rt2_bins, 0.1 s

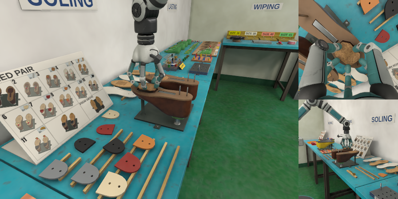R 603 -205 962, 0 -1 -100, 99 -13 0, 61, tips 0 -40 146, 31 -10 146, 24 32 146, -21 29 146, -32 -10 146. Base. Camera 356 332 1209, 36 -80 -48, -92 -40 -1

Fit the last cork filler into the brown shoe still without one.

0 128 128 126 128 128 128 181 128 128 128 128 128 128 128 128 128 128 128 128 128 128 128 128 128 128
